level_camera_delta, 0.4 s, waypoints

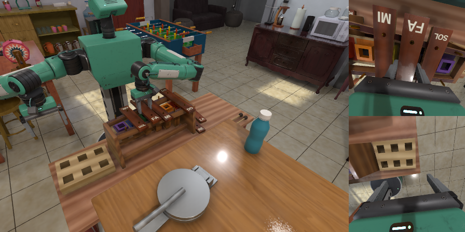R -500 521 574, 1 100 0, -78 1 -62, 110. L -139 566 772, 0 100 0, -79 0 -62, 48. Base. Camera 800, 1 62 79, 100 -2 0

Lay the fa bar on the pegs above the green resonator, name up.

R500500500500500500501 L500509501500500500491 B500500500
